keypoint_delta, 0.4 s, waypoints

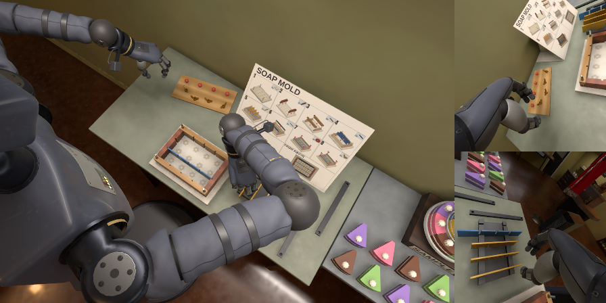R 67 914 269, 2 100 -1, 29 -2 -96, 32, tips 15 23 124, 24 70 125, 6 70 126, -10 40 66, -22 39 59. L -241 852 634, 0 100 0, -98 0 -20, 37, tips 15 -21 125, 23 -72 126, 6 -73 125, -10 -40 66, -21 -39 60. Base. Camera 1054, 1 93 38, 100 -1 0

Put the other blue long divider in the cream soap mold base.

R585532457472500491522502512t500500500i499501500m500500500r500500500l500500500 L500500500505500500496500499t500500500i500500500m500500500l499500499 B500500500
